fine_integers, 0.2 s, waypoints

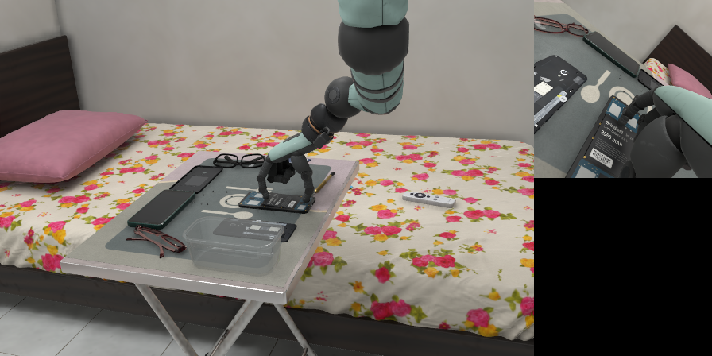R 355 170 20, 1 4 -100, 21 98 4, 46, tips 15 4 123, 24 86 124, 5 44 75, -11 40 66, -27 38 60. Base. Camera -760 -7 521, 91 17 -38, 16 -98 -6
35456,16989,2009,3296,31218,661,4563,1479,412,12269,2408,8576,12369,500,4374,7466,-1128,3996,6641,-2707,3777,5992,0,0,0

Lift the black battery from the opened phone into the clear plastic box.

35413,17175,2356,3282,31204,791,4120,1483,567,12259,2345,8158,12321,500,4377,7413,-1153,3990,6603,-2709,3776,6000,1,2,1
